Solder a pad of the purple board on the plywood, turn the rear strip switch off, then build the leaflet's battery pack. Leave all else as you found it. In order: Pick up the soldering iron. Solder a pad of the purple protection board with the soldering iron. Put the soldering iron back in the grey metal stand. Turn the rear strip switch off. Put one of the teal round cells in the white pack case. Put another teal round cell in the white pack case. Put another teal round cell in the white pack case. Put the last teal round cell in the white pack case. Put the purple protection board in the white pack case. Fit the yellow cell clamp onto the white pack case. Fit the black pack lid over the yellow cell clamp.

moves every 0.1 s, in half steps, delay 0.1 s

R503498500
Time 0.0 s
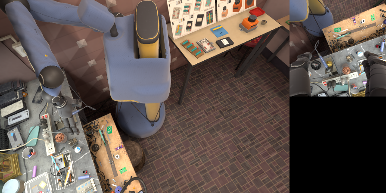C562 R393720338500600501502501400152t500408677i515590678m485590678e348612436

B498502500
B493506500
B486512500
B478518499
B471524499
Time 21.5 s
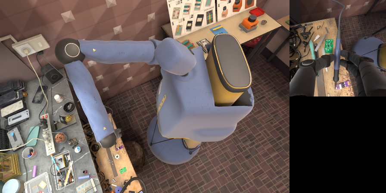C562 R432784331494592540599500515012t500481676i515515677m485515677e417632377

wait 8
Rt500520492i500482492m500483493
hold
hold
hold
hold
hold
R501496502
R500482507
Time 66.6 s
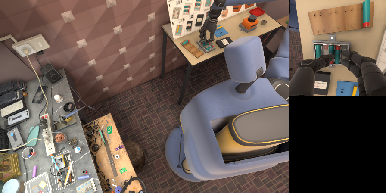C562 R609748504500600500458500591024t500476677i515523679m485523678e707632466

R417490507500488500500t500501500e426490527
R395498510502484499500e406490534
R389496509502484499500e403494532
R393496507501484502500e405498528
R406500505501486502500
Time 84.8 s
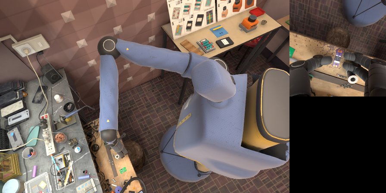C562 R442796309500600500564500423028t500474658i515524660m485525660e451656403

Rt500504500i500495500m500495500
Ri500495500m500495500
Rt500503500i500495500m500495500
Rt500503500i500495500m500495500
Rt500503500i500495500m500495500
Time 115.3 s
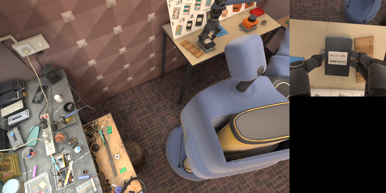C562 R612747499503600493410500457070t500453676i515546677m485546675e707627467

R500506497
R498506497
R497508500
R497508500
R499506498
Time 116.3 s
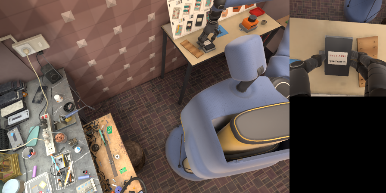C562 R612751499503600493410500457070t500453676i515546677m485546675e706629468

R499514498
R499516498
hold
hold
R499506498
R499498498
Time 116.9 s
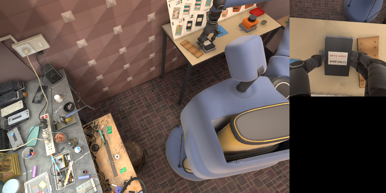C562 R612752499504600494410501457070t500453676i515546677m485546675e705629469

R499496498
R498494497
R498494497
R498494497
hold
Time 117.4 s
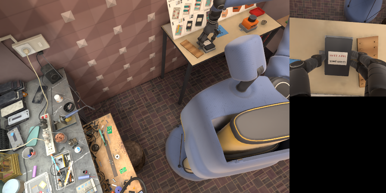C562 R612751499504600493410500457070t500453676i515546677m485546675e706629469

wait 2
Rt500516498i500488499m500487498
Rt500501500i500499500m500499500
Rt500499501i500501501m500502503
Rt500498501i500503501m500503503
Rt500497500i500504500m500503502
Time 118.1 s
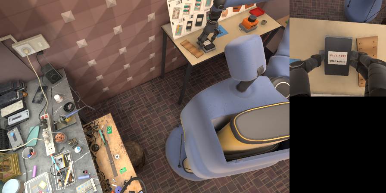C562 R612751499503600493410500457075t500450677i515548678m485548677e706629468

Rt500494500i500506500m500506501
Ri500505500m500505500
Rt500497500i500503500m500503500
hold
hold
R499486498t500491500i500509500m500509500
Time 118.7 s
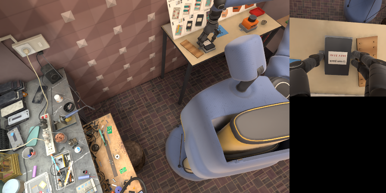C562 R612751499503600493410500457086t500445677i515553678m485554678e706629468

R499464498t500488500i500512500m500512500e504482488
R499440498e503470481
R498424497e504464475
R498422497e503466476
R499434498e497462475
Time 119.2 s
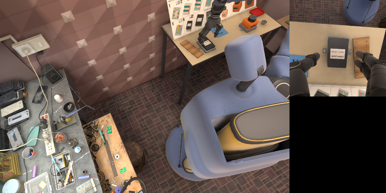C562 R612739498503600494410500457109t500433677i515565678m485565678e707623464

R499454498e492466479
R499476498e495480489
hold
hold
hold
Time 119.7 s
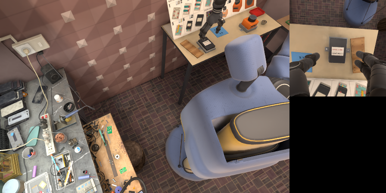C562 R612731499503600493410500457109t500433677i515565678m485565678e706616460

hold
hold
hold
hold
hold
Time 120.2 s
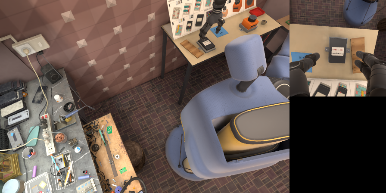C562 R612731499503600493410500457109t500433677i515565678m485565678e706616460

hold
hold
hold
hold
hold
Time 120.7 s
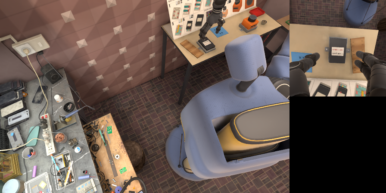C562 R612731499503600493410500457109t500433677i515565678m485565678e706616460

done
